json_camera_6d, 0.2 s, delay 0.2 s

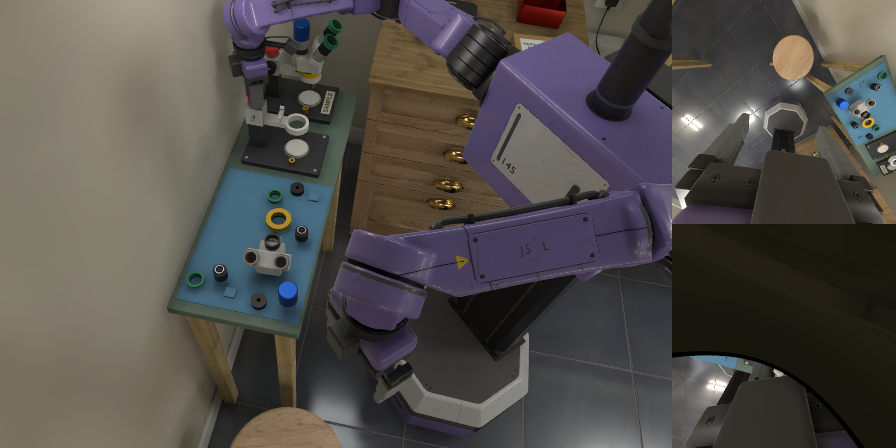R -189 -296 1195, -6 56 83, -35 -79 50, 33. L 31 159 627, -6 55 83, -53 -72 44, 94. Camera 1012, 6 -55 -83
{"right": {"position": [-0.189, -0.296, 1.195], "rotation": [-0.933, 0.262, -0.245, -0.354, -0.789, 0.503], "gripper": 0.033}, "left": {"position": [0.031, 0.159, 0.627], "rotation": [-0.845, 0.414, -0.339, -0.531, -0.722, 0.442], "gripper": 0.094}}

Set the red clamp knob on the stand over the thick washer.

{"right": {"position": [-0.188, -0.295, 1.196], "rotation": [-0.796, -0.530, 0.293, 0.602, -0.641, 0.476], "gripper": 0.000}, "left": {"position": [0.031, 0.159, 0.627], "rotation": [-0.845, 0.414, -0.339, -0.532, -0.722, 0.442], "gripper": 0.094}}
